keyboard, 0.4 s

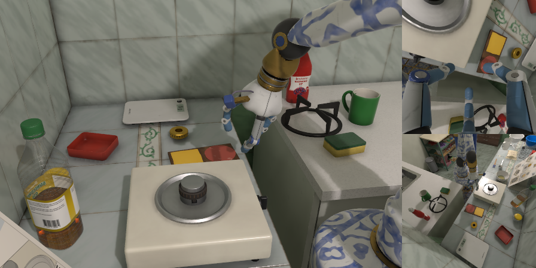R 92 418 722, -29 93 22, 1 -23 97, 62, tips 0 -39 146, 34 19 147, -33 19 147. Camera 552, -1 50 87, 100 1 0

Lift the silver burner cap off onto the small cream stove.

> a55 r8 s64 k5 q9 l8
